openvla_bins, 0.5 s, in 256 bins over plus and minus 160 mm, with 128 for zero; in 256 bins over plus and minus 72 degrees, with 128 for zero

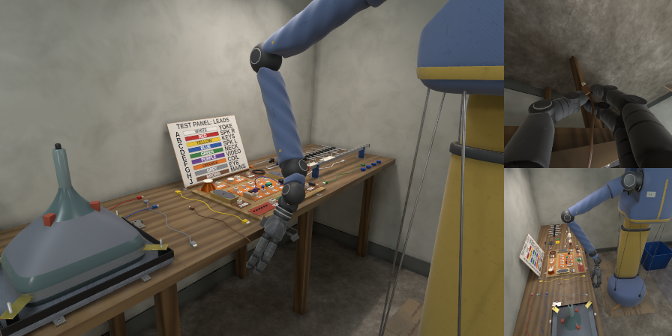R 8 314 1023, -48 88 -1, -1 -1 -100, 0, tips 0 -11 176, 15 13 179, -15 4 175. Base. Camera 1232, 0 -96 -29

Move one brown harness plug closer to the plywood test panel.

133 95 114 134 122 125 0 128 129 128 128 126 127 128 127 128 128 128 128
